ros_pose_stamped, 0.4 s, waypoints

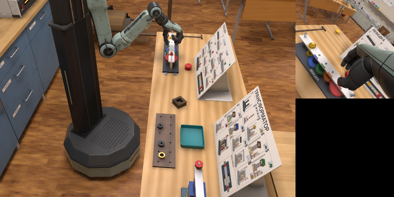R 389 295 150, 0 1 -100, 72 69 1, 37, tips 19 29 148, 30 84 150, 8 84 150, -13 48 80. Base. Camera 983 -1142 1053, -35 66 -66, 88 48 2
pose: {position: {x: 0.3894, y: 0.2948, z: 0.1495}, orientation: {x: -0.392, y: -0.920, z: -0.005, w: 0.001}}
gripper: {position: 0.0365}
thumb: {thumb_x: 0.0195, thumb_y: 0.0286, thumb_z: 0.1485}
index: {index_x: 0.0304, index_y: 0.0842, index_z: 0.1502}
middle: {middle_x: 0.0080, middle_y: 0.0842, middle_z: 0.1503}
ring: {ring_x: -0.0135, ring_y: 0.0483, ring_z: 0.0796}
base: {forward: 0.0000, left: 0.0000, turn_left: 0.000}

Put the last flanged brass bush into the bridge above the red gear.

pose: {position: {x: 0.4459, y: 0.1560, z: 0.1387}, orientation: {x: -0.466, y: -0.885, z: 0.002, w: -0.002}}
thumb: {thumb_x: 0.0196, thumb_y: 0.0291, thumb_z: 0.1482}
index: {index_x: 0.0306, index_y: 0.0838, index_z: 0.1503}
middle: {middle_x: 0.0079, middle_y: 0.0834, middle_z: 0.1502}
ring: {ring_x: -0.0135, ring_y: 0.0484, ring_z: 0.0788}
base: {forward: -0.0001, left: 0.0000, turn_left: -0.001}
